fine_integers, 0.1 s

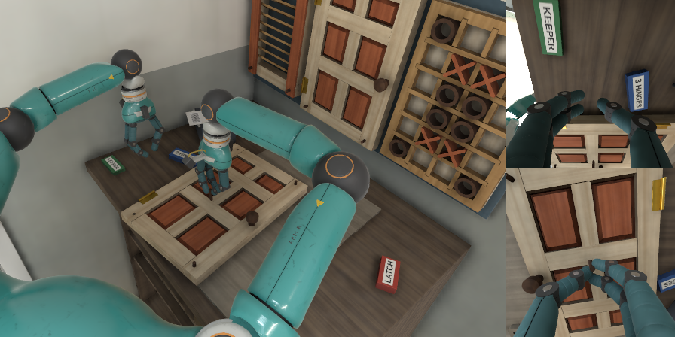R 514 -57 95, -1 5 -100, 54 84 4, 0, tips 0 -6 145, 12 10 147, -12 3 144. L 621 169 83, -12 -18 -98, 85 -52 -1, 18, tips 0 18 146, 12 -17 147, -12 -17 147. Base. Camera -128 -286 742, 75 16 -65, 25 -97 6
51356,-5689,9489,-8778,-29909,-763,0,0,-575,14468,1152,1023,14694,-1152,343,14443,62121,16865,8344,26439,14795,-2867,1791,0,1799,14558,1151,-1674,14654,-1151,-1731,14669,0,0,0

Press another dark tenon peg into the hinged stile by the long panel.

48859,-427,9491,-8755,-29835,-1045,0,0,245,14073,1151,-80,14267,-1152,103,14289,62123,16875,8353,26431,14794,-2868,1806,0,1792,14510,1152,-1668,14647,-1152,-1658,14704,15,4,-1
